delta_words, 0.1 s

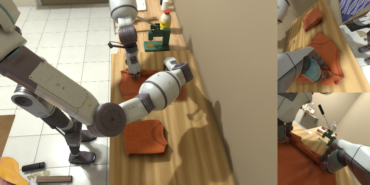R 167 889 815, -2 97 26, -10 -26 96, 0, tips 21 53 151, 31 68 154, 6 66 153. L -36 886 821, -2 92 40, -37 -38 85, 0, tips 20 -51 151, 29 -71 154, 6 -71 153. Base. Camera 922, 0 80 60, 100 0 0

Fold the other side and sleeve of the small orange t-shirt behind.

R down 1 near 1t501501499i499498498m500503500 L right 0 tipaway 0t502499499i500502499m500499501 B500500500
